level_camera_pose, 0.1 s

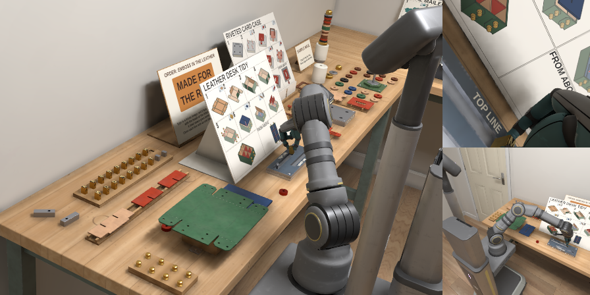R 323 845 1697, 29 95 15, -84 18 51, 2, tips 13 29 104, 13 50 105, 5 37 53. Base. Camera 887, 6 46 89, 99 -12 0
R581711674529595515416518551002t500500500i500500500m500500500 B500500500

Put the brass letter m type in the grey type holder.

R580712675528595515416517551000t501511497i502490496
